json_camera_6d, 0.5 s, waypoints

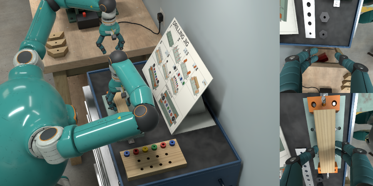R -74 47 1758, 2 73 68, -96 21 -19, 38, tips 0 -28 145, 12 28 146, -12 28 146. L -129 -195 1941, 2 73 69, -96 20 -19, 43, tips 0 31 146, 12 -29 146, -12 -29 146. Base. Camera 1313, -2 -73 -69
{"right": {"position": [-0.074, 0.047, 1.758], "rotation": [0.280, 0.652, -0.705, -0.960, 0.206, -0.191], "gripper": 0.038, "thumb": [0.000, -0.028, 0.145], "index": [0.012, 0.028, 0.146], "middle": [-0.012, 0.028, 0.146]}, "left": {"position": [-0.129, -0.195, 1.941], "rotation": [0.279, 0.658, -0.700, -0.960, 0.203, -0.192], "gripper": 0.043, "thumb": [0.000, 0.031, 0.146], "index": [0.012, -0.029, 0.146], "middle": [-0.012, -0.029, 0.146]}, "base": [0.000, 0.000, 0.000]}

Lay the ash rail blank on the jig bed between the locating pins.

{"right": {"position": [-0.074, 0.056, 1.766], "rotation": [0.281, 0.652, -0.705, -0.960, 0.207, -0.191], "gripper": 0.024, "thumb": [0.000, -0.008, 0.139], "index": [0.012, 0.013, 0.142], "middle": [-0.012, 0.012, 0.143]}, "left": {"position": [-0.129, -0.195, 1.941], "rotation": [0.279, 0.658, -0.700, -0.960, 0.203, -0.192], "gripper": 0.043, "thumb": [0.000, 0.030, 0.146], "index": [0.012, -0.030, 0.146], "middle": [-0.012, -0.030, 0.146]}, "base": [0.000, 0.000, 0.000]}
